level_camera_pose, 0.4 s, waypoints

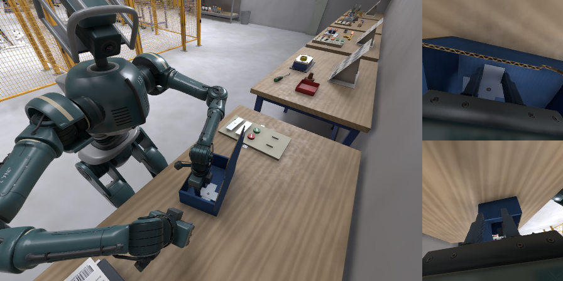R -59 564 258, 23 83 51, -92 2 38, 34. L -13 680 453, 1 100 0, 38 -1 92, 39. Base. Camera 697, 3 67 74, 100 -5 0
R485641315523583551408502538034 L497670363501600500538499592039 B500500500

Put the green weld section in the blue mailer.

R485641314 L497669363501600500538499592052
